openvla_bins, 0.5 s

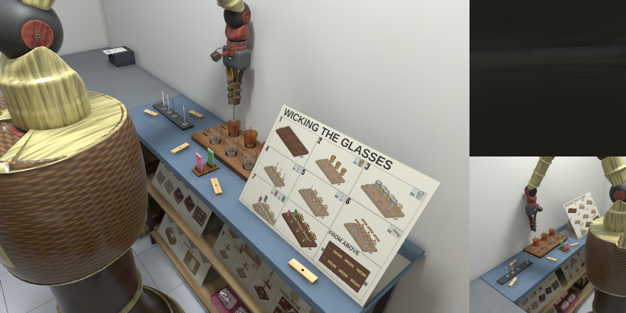R 3 -199 1186, -2 82 57, 61 46 -65, 1. Camera 666, 1 -82 -57

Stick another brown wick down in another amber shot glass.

129 161 151 128 128 128 0
